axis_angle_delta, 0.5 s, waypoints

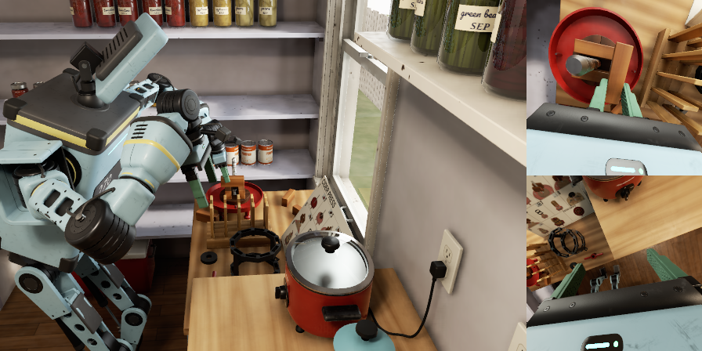R 443 -234 490, 26 0 -97, 0 -100 0, 110. L 379 440 168, 25 3 -97, 16 -99 1, 25. Base. Camera 638 -1146 1004, -6 89 -46, 100 8 1

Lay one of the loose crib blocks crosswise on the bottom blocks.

left position: 0.4 1.8 -2.1; rotation: 0.51 -0.45 0.73 1.1; gripper: 1.6
base: 0.0 0.0 0.0
